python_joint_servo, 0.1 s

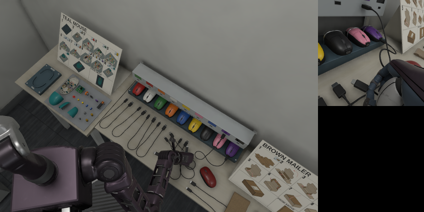R joints -35 12 32 104 -12 -58 110, 180 -483 32, 42 -12 -90, -39 -92 -6, 0, tips 14 34 91, 16 41 91, 6 37 55, -8 35 49, -18 35 44. Torso joints 798. Base. Camera -133 -266 1293, 43 -9 -90, -17 -99 2
arm.servo_j([-0.609, 0.204, 0.553, 1.809, -0.209, -1.013, 1.915])
arm.gripper.move(0.000)
arm.move_thumb(0.014, 0.034, 0.091)
arm.move_index(0.016, 0.041, 0.091)
arm.move_middle(0.006, 0.037, 0.055)
arm.move_ring(-0.008, 0.035, 0.049)
arm.move_little(-0.018, 0.035, 0.044)
torso.move(0.798)
base.move(0.000, 0.000, 0.000)

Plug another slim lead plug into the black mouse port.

arm.servo_j([-0.437, 0.209, 0.632, 1.712, -0.269, -1.208, 2.024])
arm.move_thumb(0.015, 0.038, 0.088)
arm.move_index(0.017, 0.038, 0.089)
arm.move_ring(-0.008, 0.036, 0.049)
